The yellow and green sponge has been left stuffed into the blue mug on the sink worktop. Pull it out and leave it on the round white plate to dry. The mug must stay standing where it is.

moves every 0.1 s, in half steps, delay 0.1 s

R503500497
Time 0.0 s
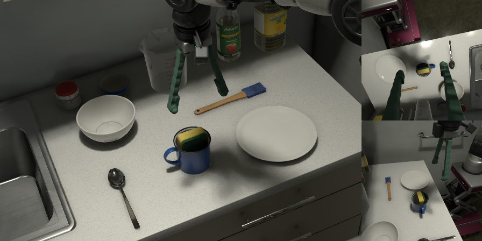C543 R494704483501600499408500460096e564619429

R500506503500486500500
R495518512500464500488
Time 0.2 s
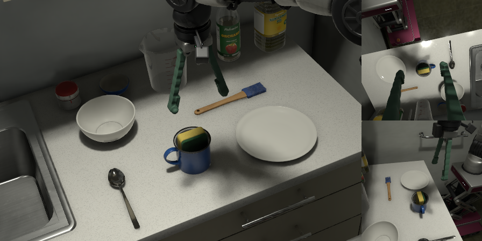C543 R494705483501600499410500456096e564619430

R492528521500450500500
R491534524501442502489
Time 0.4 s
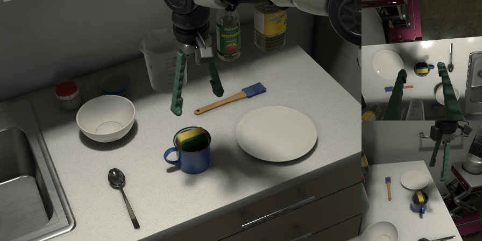C543 R493708486501600499420500440084e562621432

R493534525501438502500
R493534525503438500489
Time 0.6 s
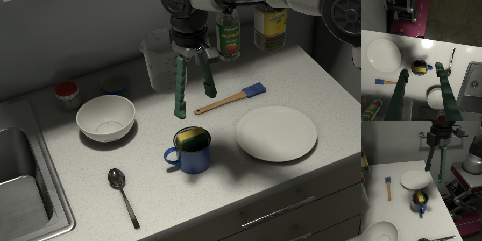C543 R492712489500600499436500423074e561622436

R491536524502440499500
R491536524500438500491
